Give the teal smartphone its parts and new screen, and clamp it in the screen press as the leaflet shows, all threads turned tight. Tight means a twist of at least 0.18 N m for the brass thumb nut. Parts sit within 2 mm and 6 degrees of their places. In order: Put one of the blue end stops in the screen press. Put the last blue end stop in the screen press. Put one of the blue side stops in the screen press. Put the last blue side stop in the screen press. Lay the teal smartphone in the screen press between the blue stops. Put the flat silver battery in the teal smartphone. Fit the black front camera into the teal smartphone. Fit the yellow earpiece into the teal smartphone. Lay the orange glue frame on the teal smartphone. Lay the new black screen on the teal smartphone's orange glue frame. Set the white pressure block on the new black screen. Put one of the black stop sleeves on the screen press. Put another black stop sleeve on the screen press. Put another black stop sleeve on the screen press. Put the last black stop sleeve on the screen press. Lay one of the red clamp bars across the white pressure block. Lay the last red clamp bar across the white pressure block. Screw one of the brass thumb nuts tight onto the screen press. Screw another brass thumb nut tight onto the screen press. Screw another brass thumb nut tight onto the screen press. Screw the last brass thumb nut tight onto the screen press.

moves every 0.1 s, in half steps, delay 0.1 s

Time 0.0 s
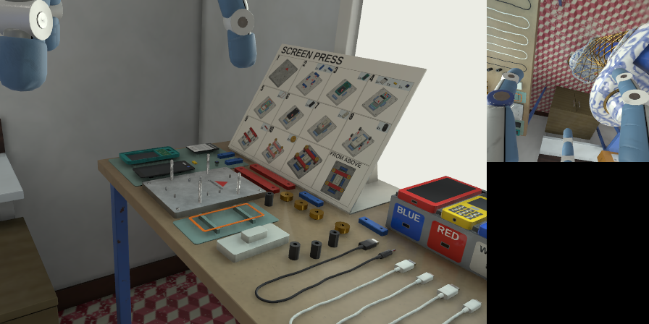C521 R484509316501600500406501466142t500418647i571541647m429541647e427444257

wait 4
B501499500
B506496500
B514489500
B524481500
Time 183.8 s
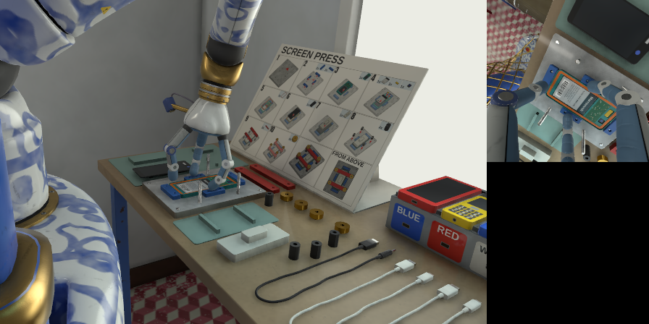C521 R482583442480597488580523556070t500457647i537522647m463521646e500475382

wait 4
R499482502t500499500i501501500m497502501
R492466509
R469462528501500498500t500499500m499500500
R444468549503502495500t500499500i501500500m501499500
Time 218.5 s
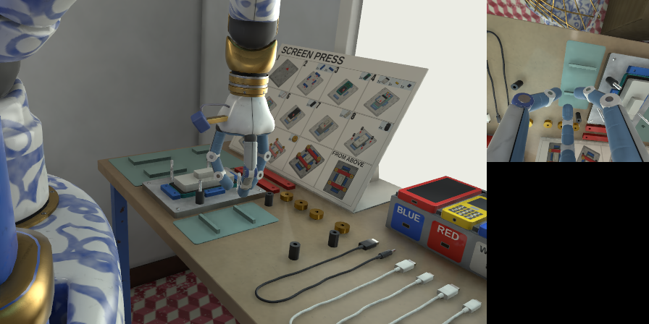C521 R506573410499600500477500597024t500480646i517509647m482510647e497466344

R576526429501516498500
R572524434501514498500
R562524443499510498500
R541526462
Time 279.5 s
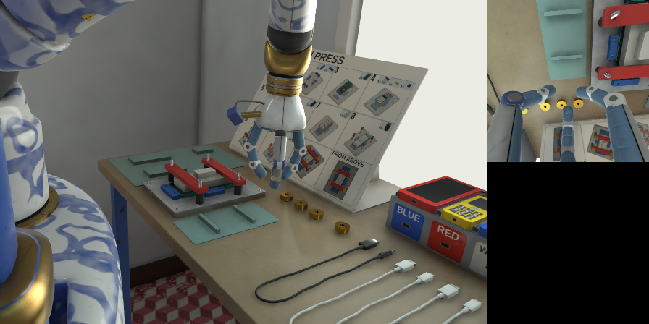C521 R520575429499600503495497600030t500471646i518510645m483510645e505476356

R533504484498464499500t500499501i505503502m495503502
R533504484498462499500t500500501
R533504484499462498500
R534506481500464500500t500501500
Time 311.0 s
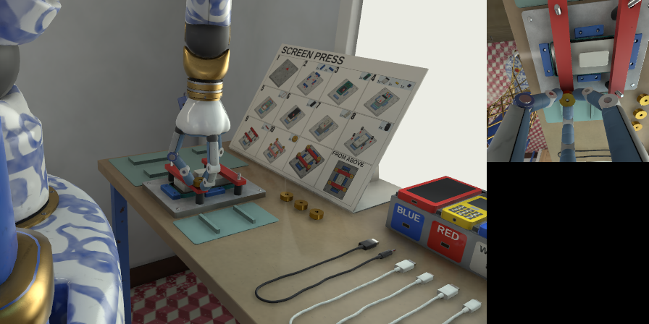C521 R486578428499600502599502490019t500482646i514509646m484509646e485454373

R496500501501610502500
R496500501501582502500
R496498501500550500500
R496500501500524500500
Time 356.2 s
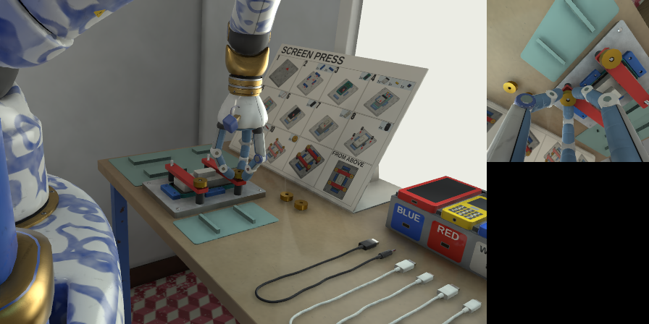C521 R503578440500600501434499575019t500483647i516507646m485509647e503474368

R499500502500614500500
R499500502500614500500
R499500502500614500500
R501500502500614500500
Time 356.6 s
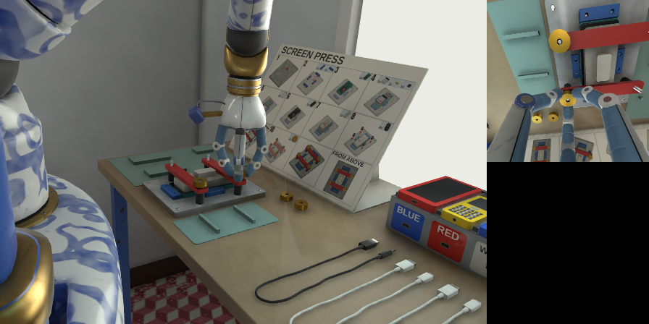C521 R503578440501600502513498599019t500483646i515507646m485509647e498468372

R501500502500614500500i483496492m516488490e483486513
R501498502500614500500e495496504
R501498502502614499500e502502499
R500500500502614499500e501500502
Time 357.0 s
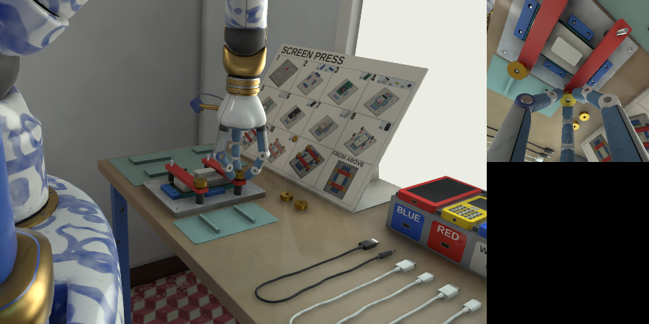C521 R503578440502600501583498556019t500483646i515508646m484509647e494464376

R500500500500614500500e499500502
R500500500501614502500e501502502
R500500500500614500500e501500502
R500500500500614500500e499498504
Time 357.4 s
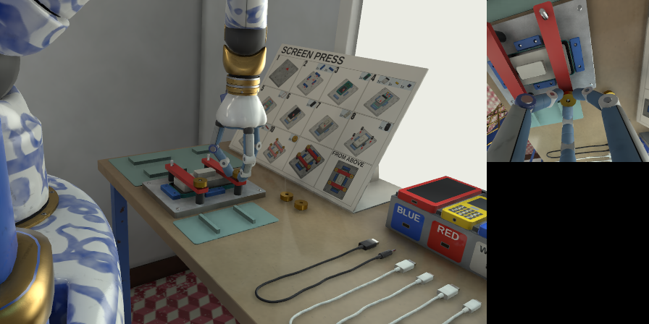C521 R503578440501600500597499475019t500483646i515508646m484509647e495465376

R500500500500608500500
R500500500500584500500
R498500501500552500500
R498500501500524500500
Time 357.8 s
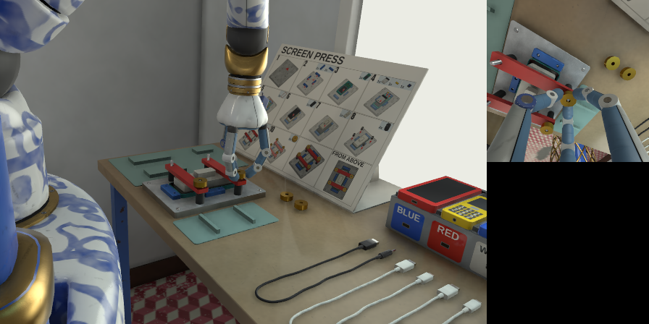C521 R503578440501600499553499415019t500483646i515509646m484509647e493463378

hold
hold
Rt500509496i487496494m513491493
R498500499500494500500t500503499i495499498m505497498
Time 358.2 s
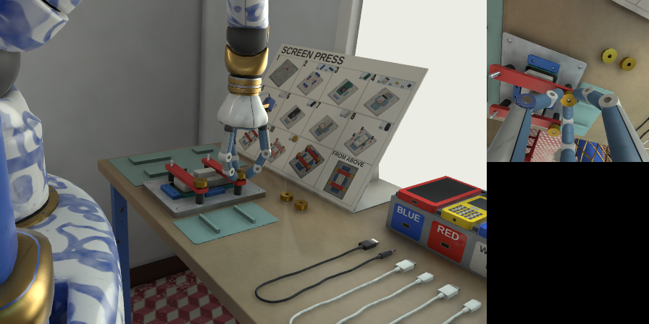C521 R503578440501600499544499410019t500484646i515509646m484509647e492462379

R498500499500490500500t500499500i501500500m499500500
R499500498500484500500t500499500i501500500m499500500
R500500500500464500500t500498500i501501500m498501500
R500500500500442500500t500498500i501501500m498501500
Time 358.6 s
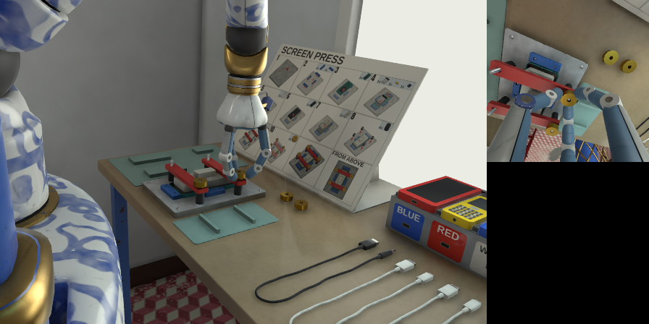C521 R503578440501600499550499413023t500482647i517510647m483510647e492463379

R500500500502416499500t500496500i503502500m496502500
R501500498502396499500m497502500
R501500498500388500500
R500498500500386500500
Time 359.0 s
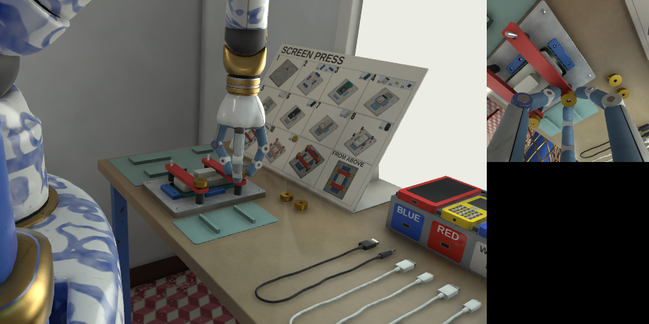C521 R503578440501600500590499455030t500478647i520512647m480512647e496466375

R500498500500386500500t500499500m500500499
R502500499500388500500
R502500499500386500500m501499500
R500500500500386500500
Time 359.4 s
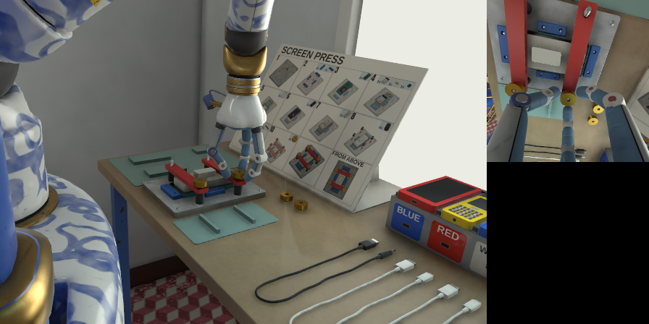C521 R503578440501600501593498537032t500477647i520512647m479512646e502472370

R500500500499386498500
R500500500499386498500
R500500500500386500500
R500500500500388500500
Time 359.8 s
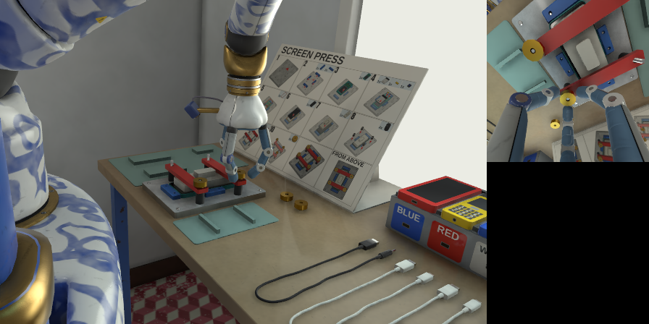C521 R503578440501600502533498595031t500477647i520512647m480512647e506478366

R500500500500386500500e517536487
R500500500498386501500
R500500500498386501500
R500500500499386498500
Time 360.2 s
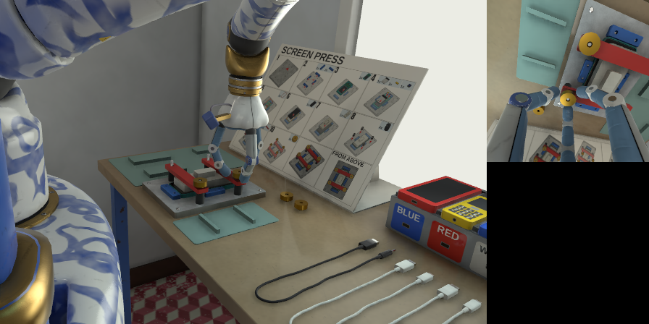C521 R503578440499600502451498587031t500477647i520512647m480512647e510485363

R500500500500386500500
R500500500500386500500e502504501
R500500500500386500500
R498500501500388500500e501504504
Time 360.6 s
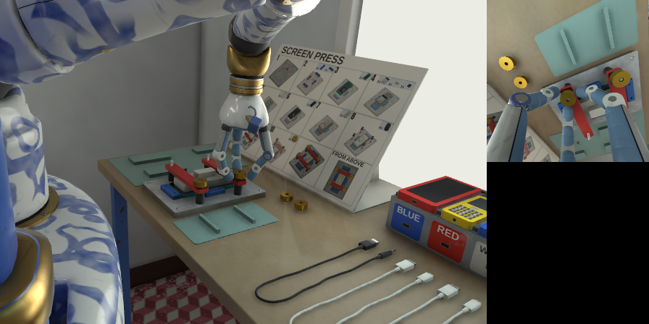C521 R503578440499600501402499521031t500477647i520512647m480512647e511489363

R500500500500388500500e497494505
R501498502500386500500
R501500502500386500500e497494505
R500500500502390499500
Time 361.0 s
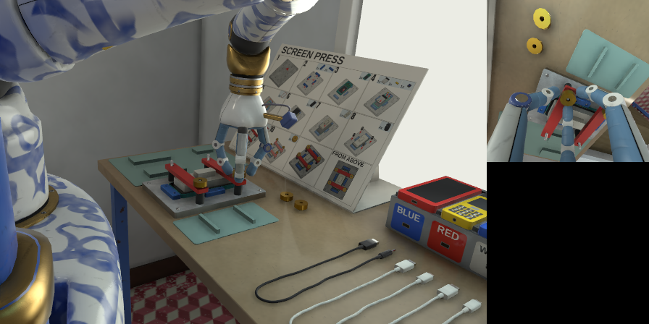C521 R503578440499600500419499441031t500477647i520512647m480512647e511489363

R498498501502416499500e499500498
R500500500500448500500
R500500500500476500500
hold
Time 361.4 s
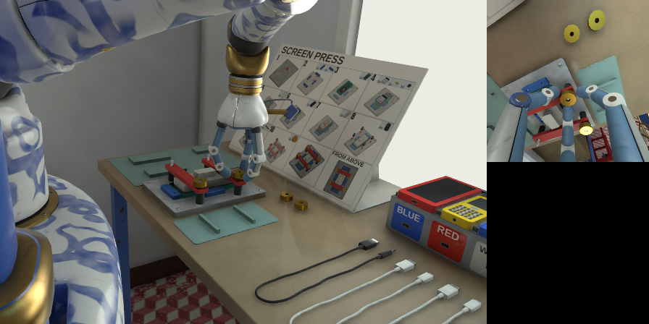C521 R503578440500600500469499405031t500477647i520512647m480512647e511489364

hold
hold
R500500500500502500500t500506500i495497500m505497500
R500500500500504500500
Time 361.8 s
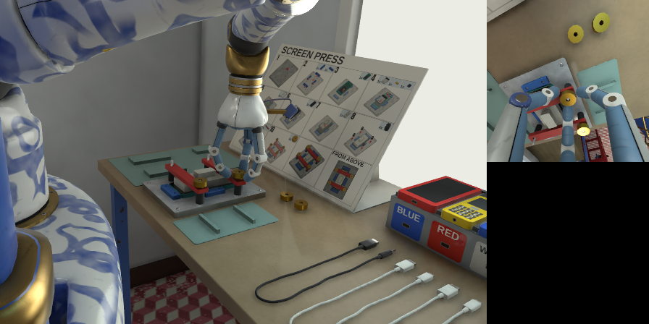C521 R503578440500600500472500404031t500477647i520512647m480511647e511489363

R500500500500510500500t500506500i495497500m505497500
R500500500500516500500t500501500i495497500m501499500
R500500500500534500500t500504498i496497498m505497498
R500500500500558500500t500509496i490494494m511493494
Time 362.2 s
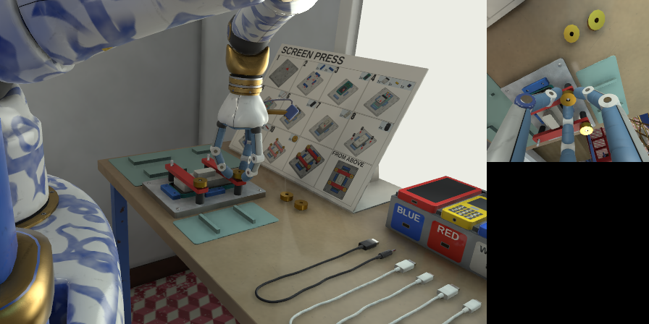C521 R503578440500600500462500407022t500481648i516509648m483510648e511489363

R498500501500584500500t500511495i487494493m513491493
R498500501500604500500i487495493m513490492
R500498500500612500500t500511495i485495493m514490492
R500498500500614500500t500512494i483494491m515489491
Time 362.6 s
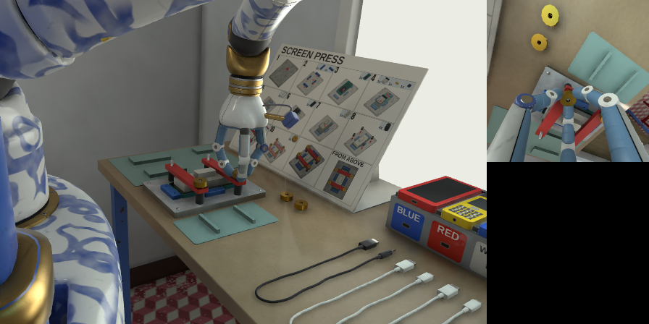C521 R503578440499600500414500450019t500483647i516507646m485510647e509485364

R498498501500614500500t500513494i482494491
R498498501500614500500m516488490
R498498501501614502500
R498498501501614502500
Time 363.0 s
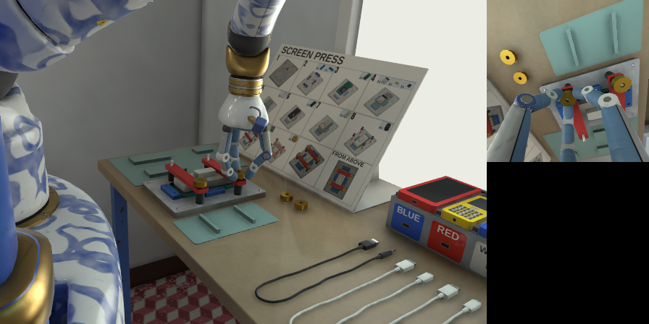C521 R503578440500600501405499531019t500483646i516507646m485510647e506478367

R499498502500616500500
R499498502500614500500
R499498502500614500500i482495491m516488490
R501500502500614500500
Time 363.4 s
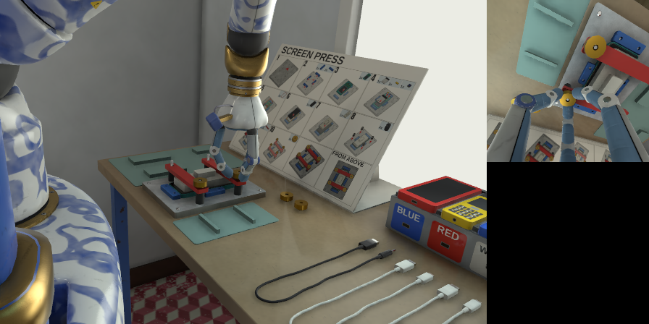C521 R503578440500600502461498592019t500483647i515507646m485509647e501472370

R501500502500614500500
R501498502500614500500
R501498502500614500500e480480517
R500500500502614499500e492490507
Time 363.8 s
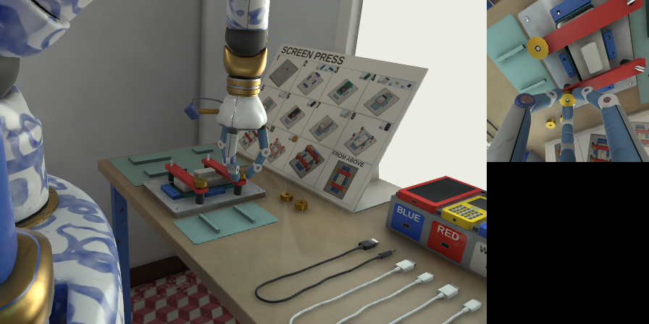C521 R503578440501600501544499590019t500483647i515508646m484509647e496466375

R500500500502614499500i483496491e497496503
R500498500500616500500e501500502
R500498500501614502500e501502502
R500500500500614500500e500502500
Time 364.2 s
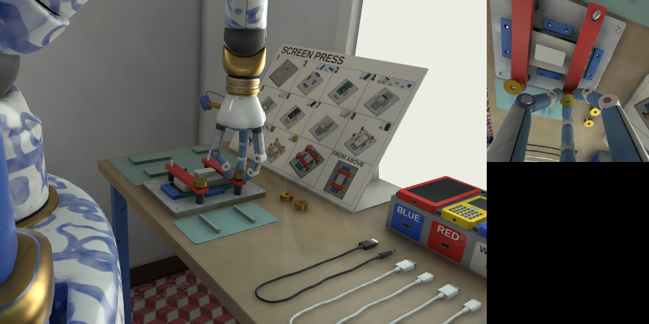C521 R503578440502600501596498526019t500483646i514509646m484509647e495464376

R500500500500614500500e499502502
R500500500500614500500e502502499
R500500500500614500500
R498500501500610500500
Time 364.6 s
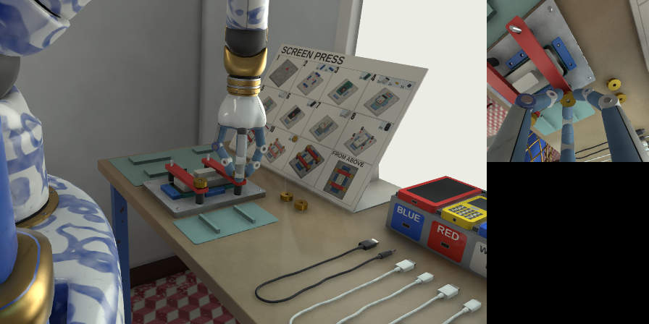C521 R503578440501600500584499445019t500483646i514509646m484509647e495465376

R498498501500584500500
R498498499500552500500
R498500499500524500500
hold
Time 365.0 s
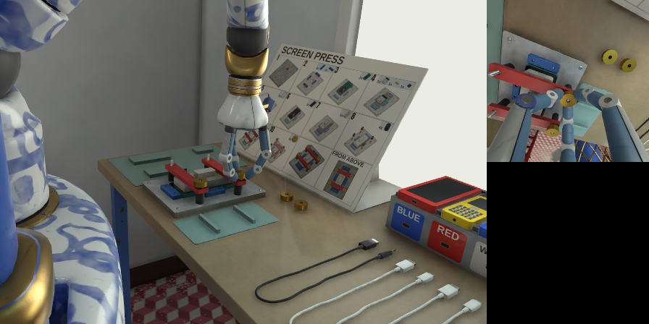C521 R503578440501600499544499410019t500484646i515510646m484509647e492462379

hold
R498498499500496500500t500509496i487495494m513491493
R498498499500494500500t500503499i495498498m505497498
R498500499500490500500t500499500i501500500m499500500
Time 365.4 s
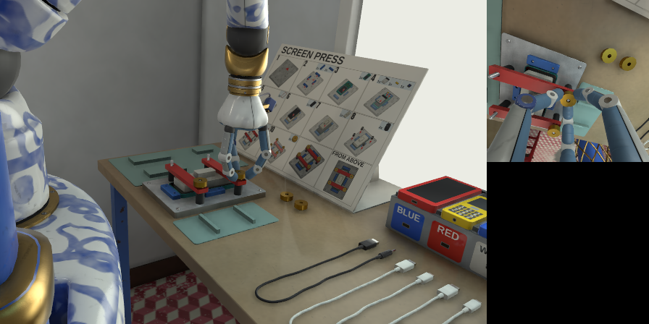C521 R503578440501600499543499410019t500483646i515510646m484509647e491462380

R498500501500484500500t500499500i501501500m499501500
R498500501500464500500t500499500i501501500m499501500
R499500498500440500500t500498500i501501500m498501500
R499500498500414500500t500496499i503501499m497502499
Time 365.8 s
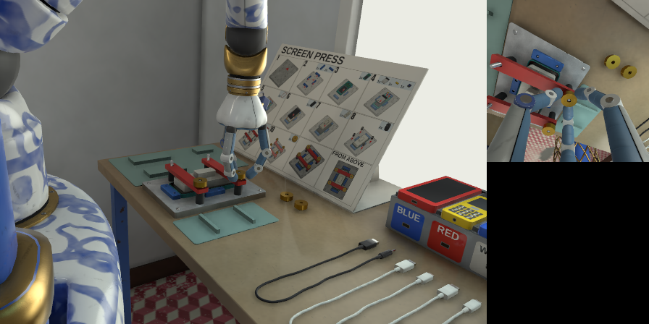C521 R503578440501600499560499420024t500481647i517511647m482511647e492463379

R500500500500396500500
R502498499500388500500t500498500m498501500
R502498499500386500500t500499500i501500500
R499500498500386500500
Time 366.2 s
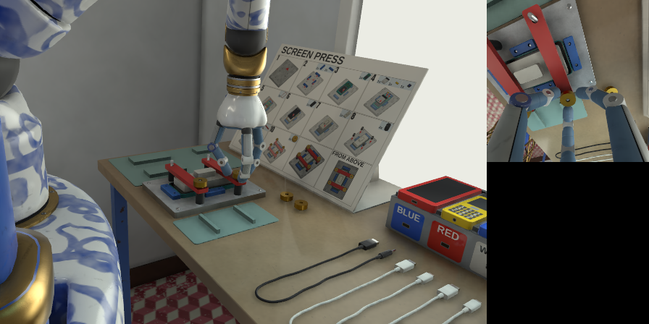C521 R503578440501600500599499485030t500478646i519512646m479512647e497467374

R499500498500386500500
R502500499500386500500t500499501i501500501m501499500
R502500499500386500500
R500500500500386500500t500499500
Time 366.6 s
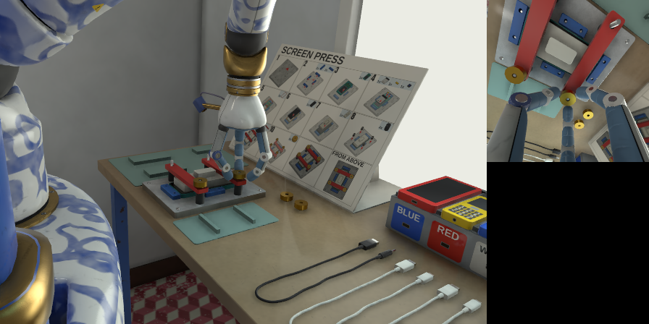C521 R503578440501600501576498564031t500477647i520512646m479512647e502473369

R500500500500386500500
R500500500500386500500
R500500500500386500500
R500500500500386500500
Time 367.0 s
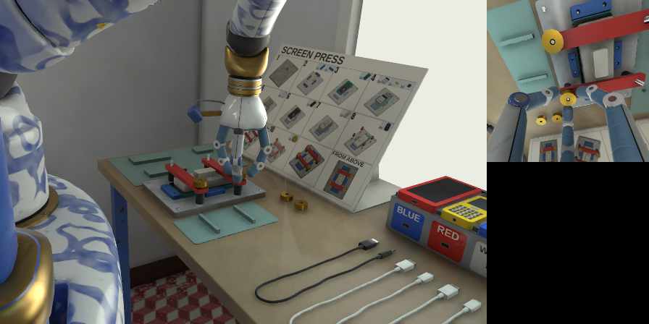C521 R503578440500600502502498600031t500476646i521512647m480511647e507479365

R500500500500386500500e517534488
R500500500499386498500
R500500500499386498500
R500500500500386500500
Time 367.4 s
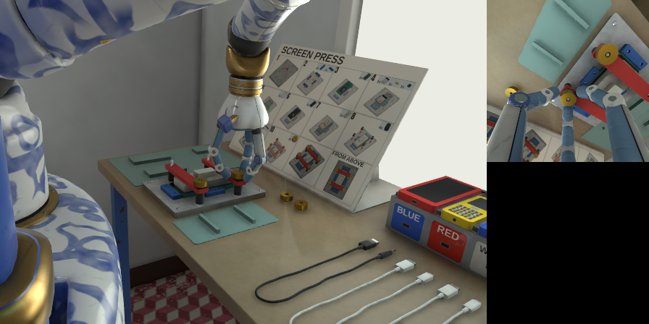C521 R503578440500600502426499567031t500476646i521512647m480511647e510486363

R500500500498386501500e502508501
R500500500500386500500
R499500502500386500500e501504504
R501500502500386500500e496492507
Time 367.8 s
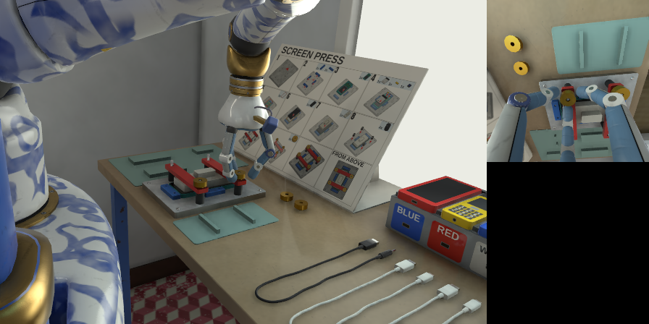C521 R503578440499600501401499490031t500476646i521512647m480511647e511489362

R499498502500384500500
R498498501500386500500e501502502
R500500500500392500500e499494502
R500500500502418499500
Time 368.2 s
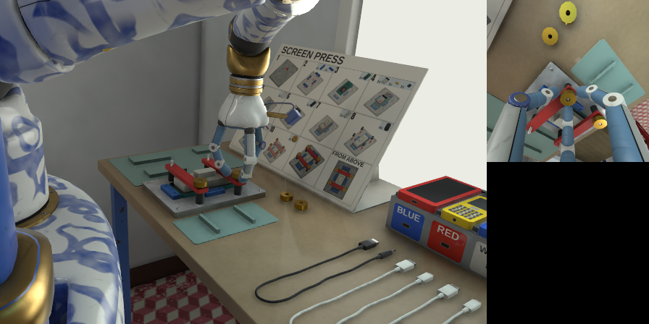C521 R503578440499600499442499419031t500476646i521512647m480511647e511489364

R500500500500448500500
R500500500500474500500
hold
hold
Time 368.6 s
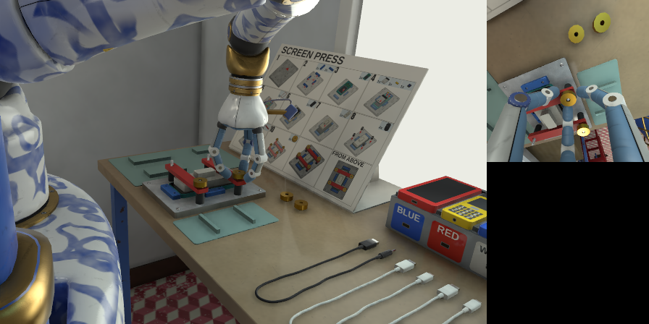C521 R503578441500600499473499404031t500476646i521512647m480511647e511489364

hold
R500500500500504500500t500504500i495497500m505497500
R500500500500506500500
R500498500500508500500t500504501i495497500m505497500
